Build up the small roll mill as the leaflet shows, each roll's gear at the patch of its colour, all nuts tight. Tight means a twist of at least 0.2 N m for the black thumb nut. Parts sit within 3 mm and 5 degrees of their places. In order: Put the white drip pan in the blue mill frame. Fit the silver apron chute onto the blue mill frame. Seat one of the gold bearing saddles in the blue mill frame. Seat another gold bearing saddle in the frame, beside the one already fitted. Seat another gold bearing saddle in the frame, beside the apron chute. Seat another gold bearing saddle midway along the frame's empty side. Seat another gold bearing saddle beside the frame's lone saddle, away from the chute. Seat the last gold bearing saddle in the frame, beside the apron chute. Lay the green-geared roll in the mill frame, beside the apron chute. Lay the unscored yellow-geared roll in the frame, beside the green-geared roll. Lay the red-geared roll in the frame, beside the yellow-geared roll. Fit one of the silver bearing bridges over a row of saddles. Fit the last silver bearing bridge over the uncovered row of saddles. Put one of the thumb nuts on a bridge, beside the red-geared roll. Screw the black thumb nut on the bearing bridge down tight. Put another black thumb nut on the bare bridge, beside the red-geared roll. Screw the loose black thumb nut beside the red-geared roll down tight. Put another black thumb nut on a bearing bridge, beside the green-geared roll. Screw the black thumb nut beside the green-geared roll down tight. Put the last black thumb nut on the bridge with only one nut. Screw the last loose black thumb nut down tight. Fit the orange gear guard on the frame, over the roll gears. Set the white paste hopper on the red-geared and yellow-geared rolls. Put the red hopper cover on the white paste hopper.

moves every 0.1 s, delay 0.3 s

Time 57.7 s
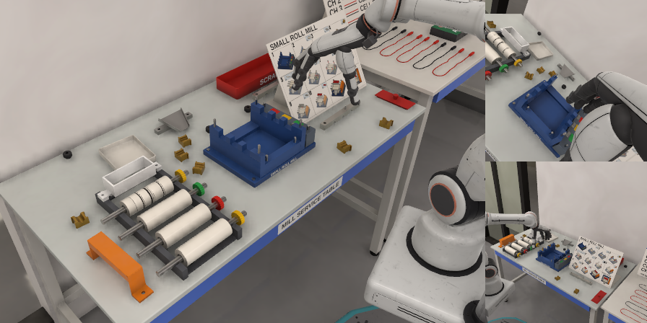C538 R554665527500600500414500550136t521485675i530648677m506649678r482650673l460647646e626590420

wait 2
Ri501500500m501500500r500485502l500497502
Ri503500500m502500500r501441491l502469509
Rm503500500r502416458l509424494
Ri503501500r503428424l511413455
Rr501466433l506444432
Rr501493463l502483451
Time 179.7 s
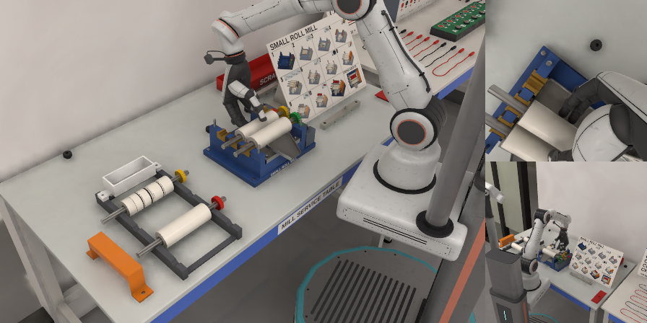C538 R508711560559558443459582541058t521527676i534607678m509607678r486556590l469555583e568606536

R501468499t500505499i500496499m500497499r500501501l501500500
R499461498t500501500i500498500m500498500r500501501l501500500
R497467492501499502500t500506500i500497500m500497500r500501500l500500499
R494475484503499503500t501512498i499494499m500494499r500501496l500500497
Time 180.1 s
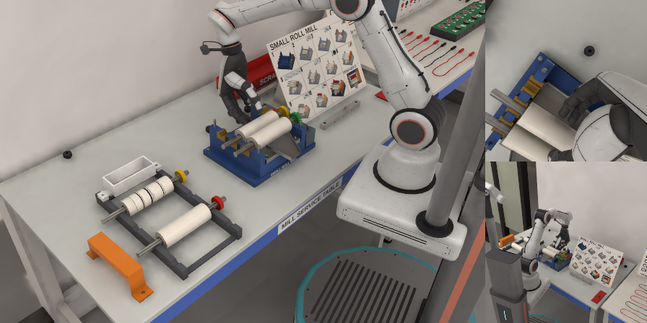C538 R507703562559558443459582541056t521528676i534605678m509605678r486556593l470555585e569604535

R489486472505500505500t500499500i500501500m500501500r500500501l499500500
R484494463507500507500t500495501i500502501l500500501
R482500455509500509500i501504501m500504501
R481503452509500510500
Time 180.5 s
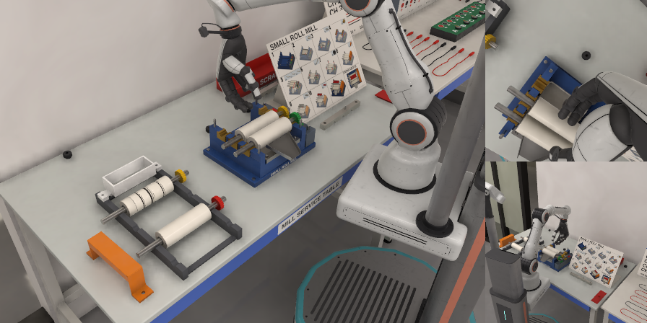C538 R504691557557562446456578544042t522537675i533600677m509600677r486557591l470556583e574599529

R480505451509500510500
R480507453509501510500
R481510453509501511500
R482512452509501511500
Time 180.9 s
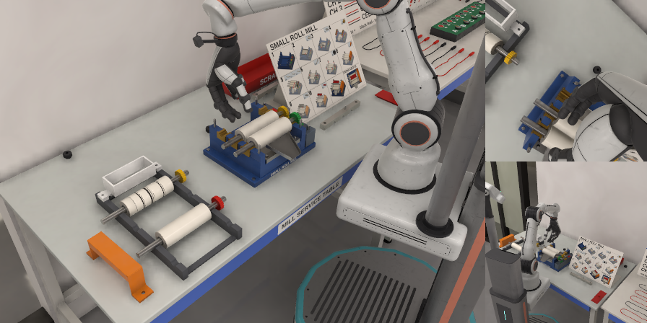C538 R495692538548575455446566553053t521529677i534604678m509604678r486557594l469555585e580594518

R482513453509500511500
R481514453509500511500
R481514453509501511500
R482514453509501511500
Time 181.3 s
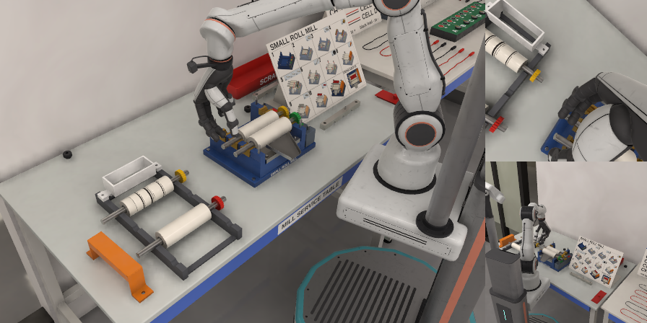C538 R486698518536587466438549561053t521529677i534604678m509604678r486557594l469555585e584592510

R481514453509500511500
R482514454509500510500
R482514454509500510500
R482515454508500510500
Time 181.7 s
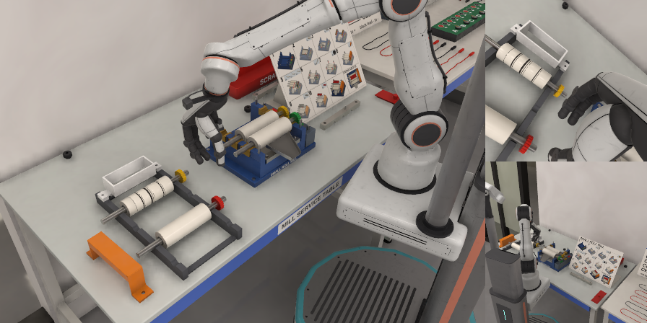C538 R476705498522595480432530567053t521529677i534604678m509604678r486557594l469555585e582593503

R482515456508500510500
R485514463507500509500
R490514474504500506500
R495513485502500504500
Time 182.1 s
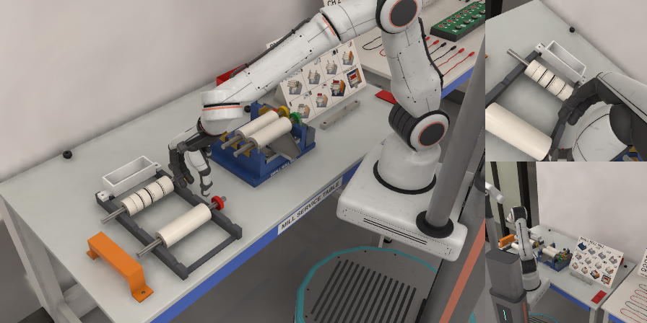C538 R467711478508599494430511570053t521529677i534604678m509604678r486557594l469555585e574597493

R498507494
R500501499
hold
hold
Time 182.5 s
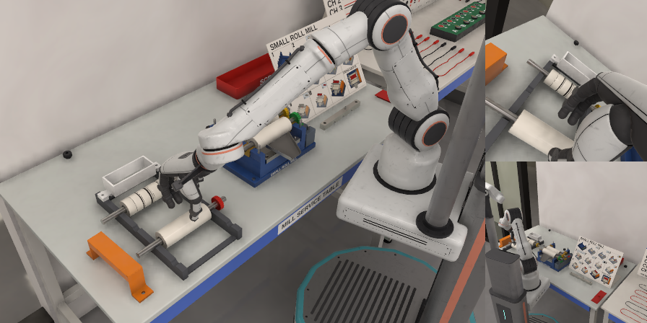C538 R462717468501600500429500571053t521529677i534604678m509604678r486557594l470555585e570601487

hold
hold
hold
R501499501
hold
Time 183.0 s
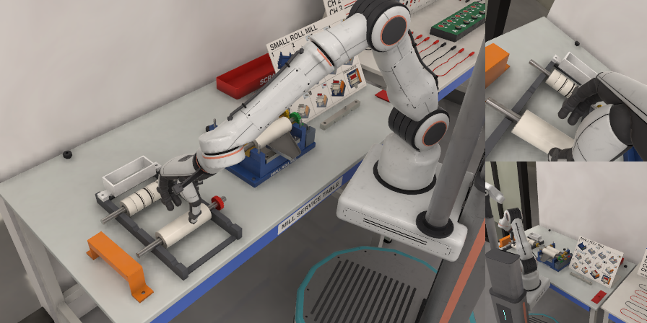C538 R462718468500600500429500571053t521529677i534604678m509604678r486557594l469555585e570601487

hold
R501507501
R501515502501500500500
R501523502
R501524500t500501500i500499500m500499500
R502521500
R501515500
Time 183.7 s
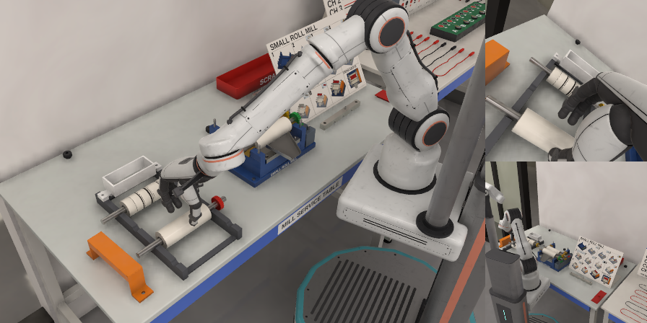C538 R462722469501600501429500571053t521529677i534604678m509604678r486557594l469555585e567603486

R501507501
hold
hold
hold
